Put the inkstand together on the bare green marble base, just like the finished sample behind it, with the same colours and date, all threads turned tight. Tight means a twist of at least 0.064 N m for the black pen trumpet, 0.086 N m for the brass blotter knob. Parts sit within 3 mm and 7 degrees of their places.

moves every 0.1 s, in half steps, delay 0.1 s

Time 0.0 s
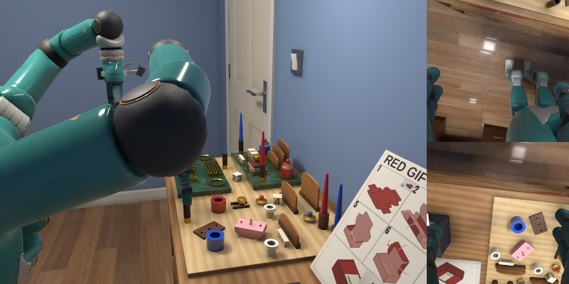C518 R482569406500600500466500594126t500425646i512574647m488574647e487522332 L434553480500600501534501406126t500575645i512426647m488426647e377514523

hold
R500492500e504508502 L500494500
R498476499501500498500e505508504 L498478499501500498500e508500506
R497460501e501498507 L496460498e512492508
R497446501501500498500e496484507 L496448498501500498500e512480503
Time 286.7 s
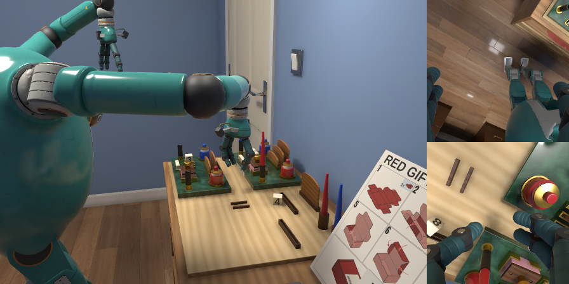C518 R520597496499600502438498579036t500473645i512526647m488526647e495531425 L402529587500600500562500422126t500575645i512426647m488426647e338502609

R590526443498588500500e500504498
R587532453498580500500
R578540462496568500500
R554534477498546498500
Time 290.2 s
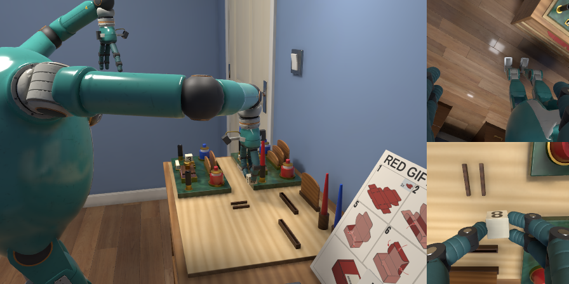C518 R525601490505600498474504596021t500480645i512519646m488519646e494531423 L402529587500600500562500422126t500575645i512426647m488426647e338502609

R400462575499424494500
R405474578501424494500e506492552
R409494584501424494500e506500566
R412508591501424494500
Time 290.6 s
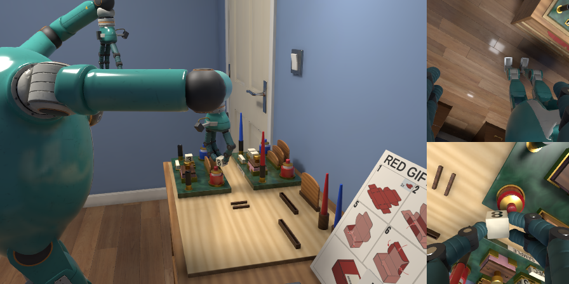C518 R503593506511599501426507567021t500480645i512519646m488519646e495529431 L402529587500600500562500422126t500575645i512426647m488426647e338502609

R419522597503424494500
R427526598505426495500
R435534593505432495500
R447538581506442497500
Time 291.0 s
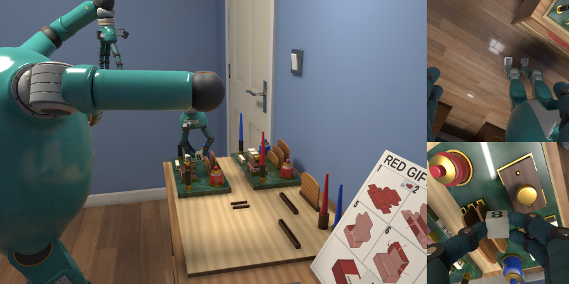C518 R486597527512599510402510515021t500480645i512519646m488519646e495533449 L402529587500600500562500422126t500575645i512426647m488426647e338502609

R466536554504462498500
R483526528502480500500
R493514511502492500500
hold
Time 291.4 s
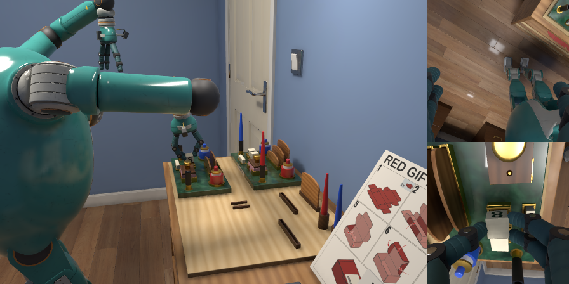C518 R477604540510598516402512484021t500480645i512519646m488519646e492538460 L402529587500600500562500422126t500575645i512426647m488426647e338502609

hold
hold
R502502502498502500500
R503502506496502502500
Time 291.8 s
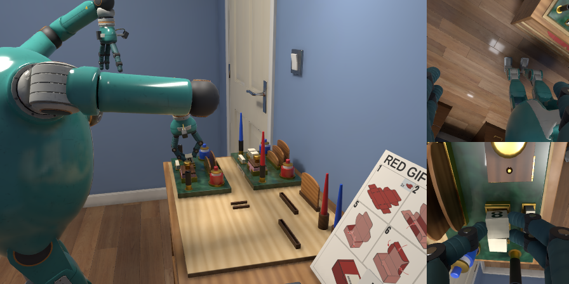C518 R477605541510598516402513484021t500480645i512519646m488519646e492539460 L402529587500600500562500422126t500575645i512426647m488426647e338502609

R502504504
R502506502
R500506498
R500502496498500498500
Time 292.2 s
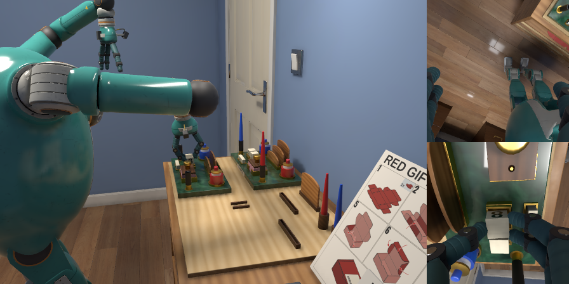C518 R478606541509599514402511484021t500480645i512519646m488519646e492539462 L402529587500600500562500422126t500575645i512426647m488426647e338502609

R500502502483500496500
R497502510473500495500
R497502508479500496500
R496500502
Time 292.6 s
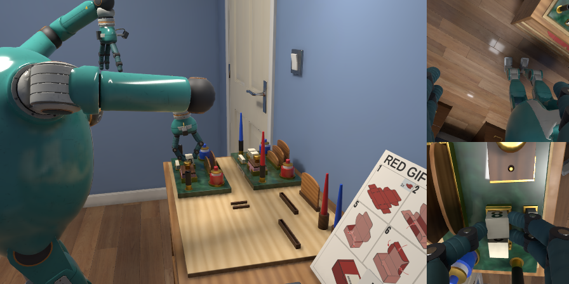C518 R477606542511599502402511483021t500480645i512519647m488519646e490538468 L402529587500600500562500422126t500575645i512426647m488426647e338502609

R500502500497500506500
R504504501498500514500
R508506501498502518500
R508506501498502516500
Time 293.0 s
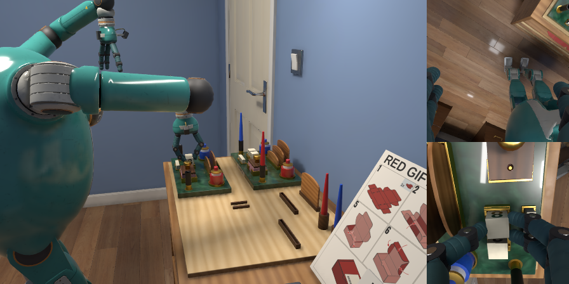C518 R478607542505600499402504483021t500480645i512519647m488519646e489539470 L402529587500600500562500422126t500575645i512426647m488426647e338502609

R504504501499500510500
hold
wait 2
Rt500505498i500496498m500496499
Rt500499500i500499500m500499500
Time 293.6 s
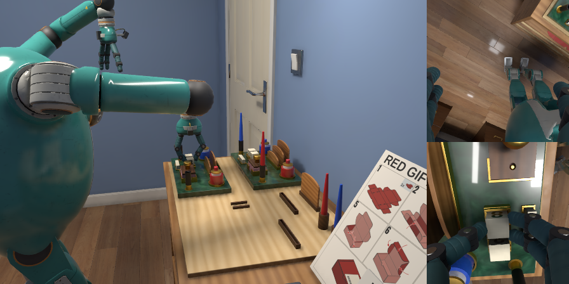C518 R478608542498600498401498483021t500480645i512519647m488519646e489540470 L402529587500600500562500422126t500575645i512426647m488426647e338502609

Rt500498500i500502500m500502500
Rt500498500i500503500m500503500
Rt500497500i500504500m500504500
Rt500496500i500504500m500504500
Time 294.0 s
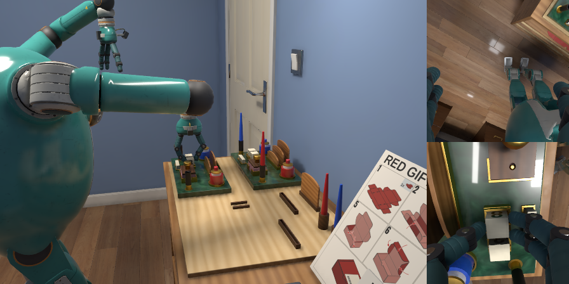C518 R478607542498600498401498483025t500478645i512520647m488521647e489540470 L402529587500600500562500422126t500575645i512426647m488426647e338502609

Ri500504500
Rm500502500
hold
Rm500501500
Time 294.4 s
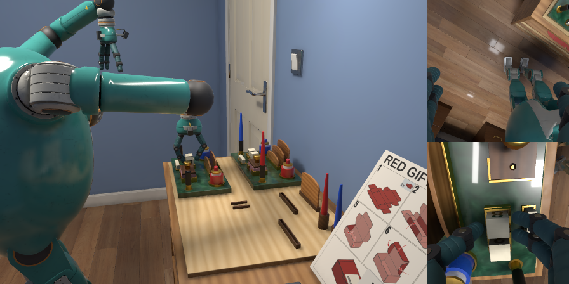C518 R478607542498600498401498483033t500474645i512525647m488524647e489540470 L402529587500600500562500422126t500575645i512426647m488426647e338502609

hold
R500498500
R500494500
R500488500e500486502
R500474500
R500456500
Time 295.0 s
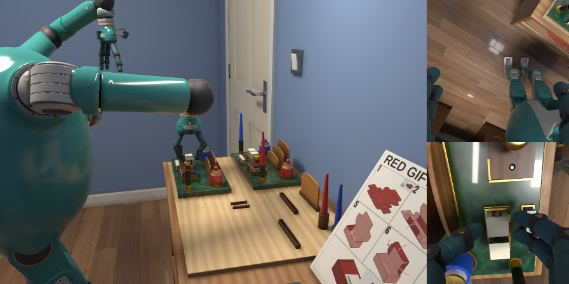C518 R478606542498600498401498483034t500474645i512525647m488525647e489539470 L402529587500600500562500422126t500575645i512426647m488426647e338502609

R500460500
R500480500
R500496500
hold
